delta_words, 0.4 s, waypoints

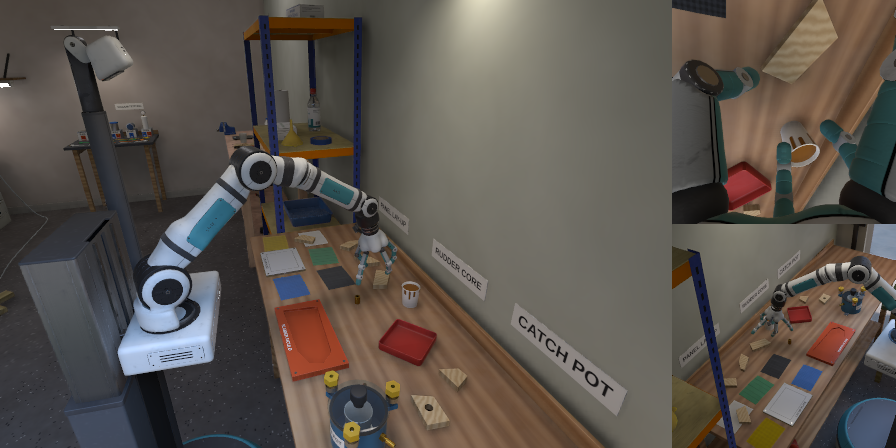R 143 668 1154, 22 97 14, 91 -15 -39, 82, tips 0 -49 147, 112 -36 129, 29 40 147, -29 40 147, -112 -36 129. Base. Camera 780, -1 40 92, 100 1 0

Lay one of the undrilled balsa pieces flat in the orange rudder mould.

R right 19 down 44 away 65 tipnear 9 ccw 8 tipleft 12 close 1t500500500i500500500m500500500r500500500l500500500 B500500500
